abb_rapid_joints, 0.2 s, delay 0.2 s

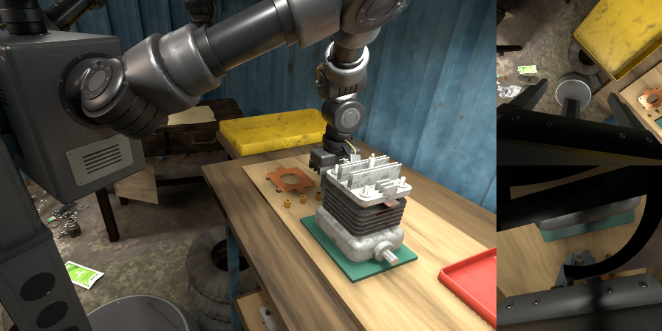R joints -43 131 10 112 -44 13 -101, 431 -485 886, -1 0 -100, -85 52 1, 18. L joints 127 0 -114 76 -77 42 163, 551 48 1102, 0 0 -100, 0 -100 0, 110. Torso joints 682. Camera -173 -690 1297, 70 53 -48, 61 -79 0
T_ROB_R: MoveAbsJ [-43.2,130.5,10.3,112.4,-43.5,12.9,-101.2], vmax, fine, tool0;
T_ROB_R: g_MoveTo 18.3;
T_ROB_L: MoveAbsJ [127.2,0.0,-113.9,76.0,-77.2,41.6,162.7], vmax, fine, tool0;
T_ROB_L: g_MoveTo 110.0;
Set_torso [682.4];

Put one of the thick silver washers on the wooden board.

T_ROB_R: MoveAbsJ [-47.0,129.7,11.1,111.8,-41.9,9.9,-101.4], vmax, fine, tool0;
T_ROB_R: g_MoveTo 33.3;
T_ROB_L: MoveAbsJ [127.2,-0.1,-113.9,75.8,-77.2,41.7,162.6], vmax, fine, tool0;
